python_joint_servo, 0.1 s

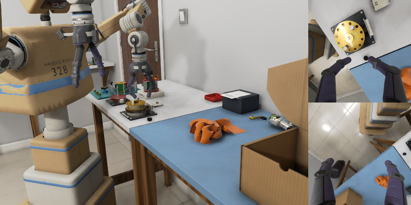R joints 154 26 -123 111 -71 49 77, 335 -235 1083, 0 0 -100, 0 100 0, 126, tips 0 -74 146, 0 74 147. L joints 120 15 -110 111 -69 22 27, 349 138 926, -1 0 -100, 93 38 -1, 42, tips 0 30 146, 0 -29 147. Torso joints 443. Base. Camera 769 -939 1236, -31 91 -29, 95 31 -5
right.servo_j([2.681, 0.462, -2.142, 1.939, -1.234, 0.861, 1.344])
right.gripper.move(0.126)
right.move_thumb(0.000, -0.074, 0.146)
right.move_index(0.000, 0.074, 0.147)
left.servo_j([2.102, 0.259, -1.913, 1.934, -1.209, 0.378, 0.476])
left.gripper.move(0.042)
left.move_thumb(0.000, 0.030, 0.146)
left.move_index(0.000, -0.029, 0.147)
torso.move(0.443)
base.move(0.000, 0.000, 0.000)

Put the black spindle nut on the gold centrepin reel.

right.servo_j([2.680, 0.464, -2.141, 1.942, -1.233, 0.859, 1.347])
left.servo_j([2.026, 0.168, -1.913, 1.746, -1.232, 0.354, 0.855])
